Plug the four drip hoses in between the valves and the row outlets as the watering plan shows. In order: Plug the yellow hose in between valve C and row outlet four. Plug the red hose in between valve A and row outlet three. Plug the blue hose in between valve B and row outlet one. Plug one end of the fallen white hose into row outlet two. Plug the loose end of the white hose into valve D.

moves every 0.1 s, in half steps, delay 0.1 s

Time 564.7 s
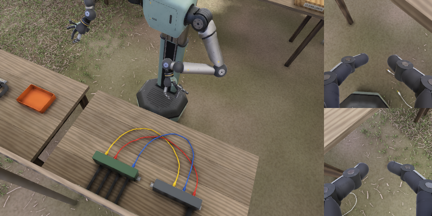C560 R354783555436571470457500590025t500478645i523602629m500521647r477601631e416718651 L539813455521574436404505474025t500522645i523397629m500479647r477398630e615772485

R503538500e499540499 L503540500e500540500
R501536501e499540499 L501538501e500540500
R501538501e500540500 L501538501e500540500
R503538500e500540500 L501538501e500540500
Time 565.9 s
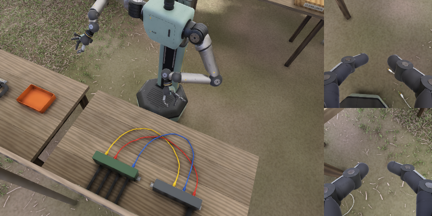C560 R354809555436571470457500590025t500478645i523602629m500521647r477601631e416744651 L538840455521574437404505474025t500522645i523397629m500479647r477398630e615798485

R503540500e500542500 L503542500e500542500
R503536500e500542500 L501538501e500542500
R503538500e500542500 L501540501e500542500
R501538501e500542500 L501540501e500542500
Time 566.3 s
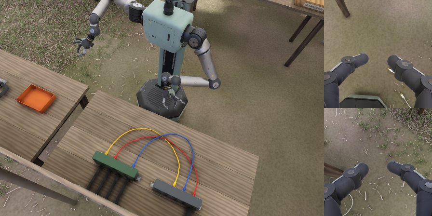C560 R354818555436571470457500590025t500478645i523602629m500521647r477601631e416754651 L539849455521574437404505474025t500522645i523397629m500479647r477398630e615808485

R501540501e500540500 L503542500e500542500
R501538501e500542500 L503540500e500542500
R503540500e500542500 L501540501e500542500
R503540500e500540500 L501540501e500540500
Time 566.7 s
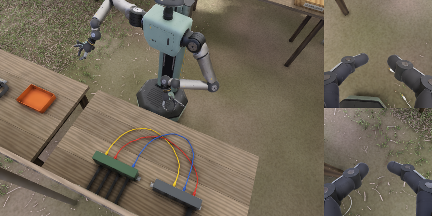C560 R354828555436571470457500590025t500478645i523602629m500521647r477601631e416763651 L539858455521574437404505474025t500522645i523397629m500479647r477398630e615817485

R501536501e500538500 L503538500e500540500
R501536501e500540500 L503538500e500542500
R503540500e500542500 L501542501e500542500
R503540500e500542500 L501542501e500542500
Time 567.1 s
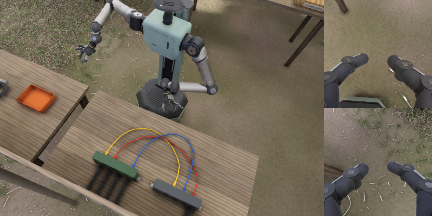C560 R354836555436571470457500590025t500478645i523602629m500521647r477601631e416772651 L539867455521574437404505474025t500522645i523397629m500479647r477398630e615826485

R501538501e500540500 L501540501e500540500
R501538501e500540500 L501538501e500540500
R501538501e500540500 L503538500e500540500
R503538500e499540499 L501540499e500542500
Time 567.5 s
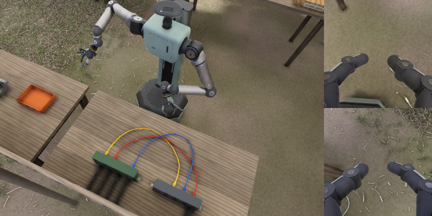C560 R354846555436571470457500590025t500478645i523602629m500521647r477601631e417781651 L539876455521574437404505474025t500522645i523397629m500479647r477398630e615835485

R503538500e499540499 L500540500e500542500
R503538500e500542500 L501540501e500542500
R501534501e500542500 L501536501e500542500
R501530501e500542500 L503532500e500542503
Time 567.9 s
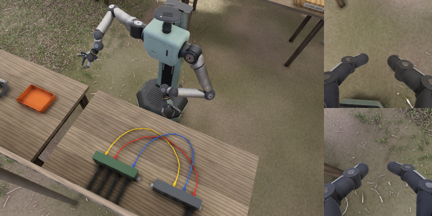C560 R354855555436571470457500590025t500478645i523602629m500521647r477601631e416790651 L538885455521574437404505474025t500522645i523397629m500479647r477398630e615844485

R501524501e500536500 L503526500e500536503
R503516500e499524499 L501518501e500524500
R503510500e499514499 L501512501e499514499
R501506501
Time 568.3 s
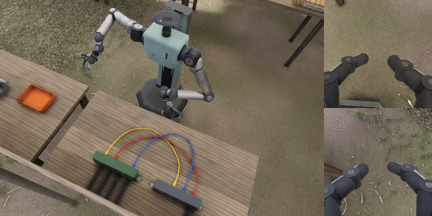C560 R354860555436571470457500590025t500478645i523602629m500521647r477601631e417797651 L539891455521574437404505474025t500522645i523397629m500479647r477398630e615852486

hold
hold
hold
L500502500
R503504500e499506499 L500506500e500506500
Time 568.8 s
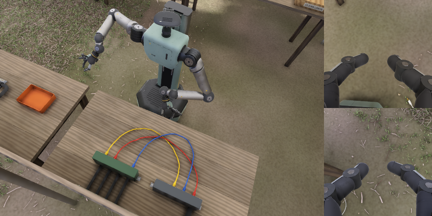C560 R354861555436571470457500590025t500478645i523602629m500521647r477601631e417798651 L539891455521574437404505474025t500522645i523397629m500479647r477398630e615852485

R503512500e499514499 L501514501e500514500
R503520500e499522499 L503522500e500524500
R500526500e500530500 L503530500e500532500
R500534500e500538500 L501536501e500538500
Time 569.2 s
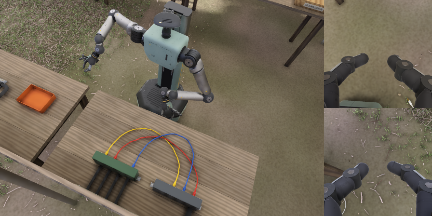C560 R354864555436571470457500590025t500478645i523602629m500521647r477601631e416801651 L539894455521574437404505474025t500522645i523397629m500479647r477398630e615855485

R501542501e500542500 L501542501e500540500
R501548501e500542500 L501548499e500540500
R501548501e500540500 L501550499e499540499
R503542500e500540500 L501544501e499540499
